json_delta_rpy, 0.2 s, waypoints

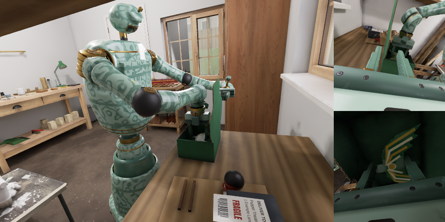R 449 -59 55, 1 -1 -100, 100 -5 1, 63. L 544 174 194, -4 -100 0, -100 4 1, 35. Base. Camera 603 -768 427, -38 88 -30, 93 36 -11

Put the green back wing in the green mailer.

{"right": {"position": {"x": -0.1, "y": -0.7, "z": -44.3}, "rotation": {"roll": 0.2, "pitch": -0.3, "yaw": 0.5}, "grip": 0.48}, "left": {"position": {"x": 0.2, "y": -0.2, "z": -0.4}, "rotation": {"roll": 0.3, "pitch": 0.1, "yaw": 0.0}}, "base": {"forward": 0.0, "left": 0.5, "turn_left": 0.0}}
